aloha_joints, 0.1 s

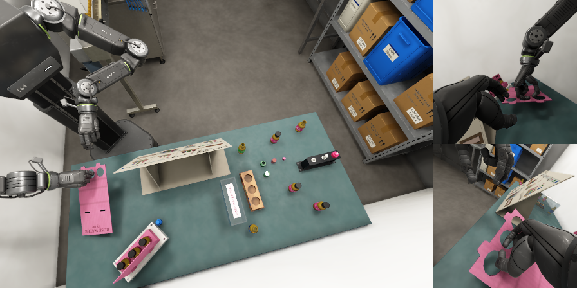R joints 81 65 -101 112 90 -36 2, 466 -183 78, -15 14 -98, 72 70 0, 2, tips 15 27 92, 16 46 90, 5 38 52, -9 36 47, -18 35 43. L joints 49 32 -70 128 18 -55 62, 429 -77 160, 18 -49 -85, -74 50 -44, 34, tips 13 -16 104, 20 -63 105, 5 -63 105, -8 -33 55, -18 -32 50. Torso joints 808. Base. Camera 1002 -28 853, -22 30 -93, 82 57 -1
[0.857, 0.550, -1.228, 2.235, 0.315, -0.953, 1.074, 0.43, 0.013, -0.016, 0.104, 0.020, -0.063, 0.105, 0.005, -0.063, 0.105, -0.008, -0.033, 0.055, -0.018, -0.032, 0.050, 1.416, 1.128, -1.771, 1.950, 1.567, -0.629, 0.037, 0.02, 0.015, 0.027, 0.092, 0.016, 0.046, 0.090, 0.005, 0.038, 0.052, -0.009, 0.036, 0.047, -0.018, 0.035, 0.043, 0.808, 0.000, 0.000, 0.000]

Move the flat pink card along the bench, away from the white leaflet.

[0.799, 0.577, -1.325, 2.101, 0.188, -0.724, 0.925, 0.43, 0.013, -0.016, 0.104, 0.020, -0.063, 0.105, 0.005, -0.064, 0.105, -0.008, -0.034, 0.055, -0.018, -0.032, 0.050, 1.382, 1.118, -1.775, 1.934, 1.592, -0.599, 0.012, 0.00, 0.016, 0.038, 0.086, 0.017, 0.039, 0.087, 0.005, 0.038, 0.053, -0.009, 0.036, 0.047, -0.018, 0.034, 0.043, 0.808, 0.000, 0.000, 0.000]
